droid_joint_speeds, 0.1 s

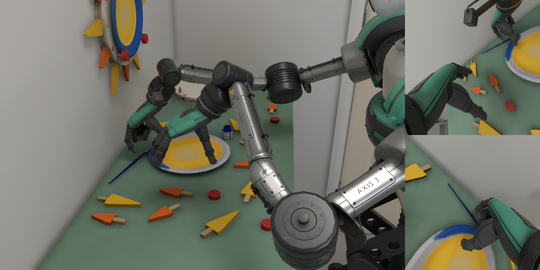R joints 73 10 -43 60 32 -82 24, 682 -80 46, -18 -3 -98, 98 11 -19, 47, tips 15 4 124, 15 88 123, 6 44 74, -10 40 66, -21 39 60. L joints 69 36 -52 116 39 -98 57, 532 95 131, 0 0 -100, -100 0 0, 96, tips 15 12 123, 21 -106 124, 4 -106 125, -13 -107 122, -28 -104 102. Torso joints 191. Base. Camera 331 878 603, 18 -87 -46, -98 -19 -3

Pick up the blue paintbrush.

[0.00, 0.00, 0.00, 0.04, -0.15, 0.06, 0.23, 0.66, 0.010, 0.067, -0.072, 0.011, -0.046, -0.046, 0.000, 0.000, 0.000, 0.000, 0.000, 0.000, 0.000, 0.000, 0.000, 0.00, 0.00, 0.00, 0.00, 0.00, 0.00, 0.00, 0.00, 0.000, 0.000, 0.000, 0.000, 0.000, 0.000, 0.000, 0.000, 0.000, 0.000, 0.000, 0.000, 0.000, 0.000, 0.000, 0.000, 0.000, 0.000, 0.00]
